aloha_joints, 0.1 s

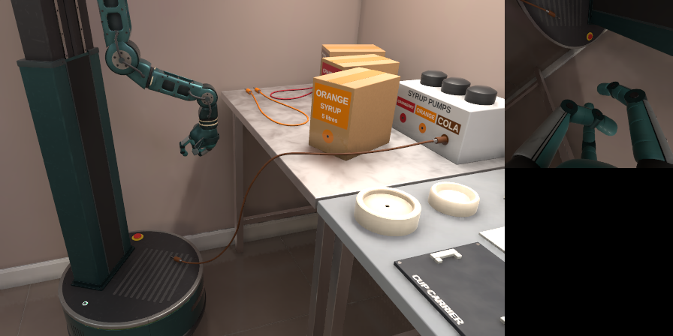R joints -23 -5 74 -2 -68 -127, 221 134 702, -54 30 -79, -69 38 62, 35, tips 0 30 106, 21 12 153, -21 12 152. Torso joints 763. Base. Camera 697 -1056 1290, -19 87 -45, 98 22 0
[-0.399, -0.093, 1.295, -0.028, -1.180, -2.224, 0.24, 0.000, 0.030, 0.106, 0.021, 0.012, 0.153, -0.021, 0.012, 0.152, 0.763, 0.000, 0.000, 0.000]

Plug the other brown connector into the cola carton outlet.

[-0.400, -0.100, 1.319, -0.029, -1.195, -2.223, 0.24, 0.000, 0.030, 0.106, 0.021, 0.012, 0.153, -0.021, 0.011, 0.152, 0.738, 0.000, 0.000, 0.000]
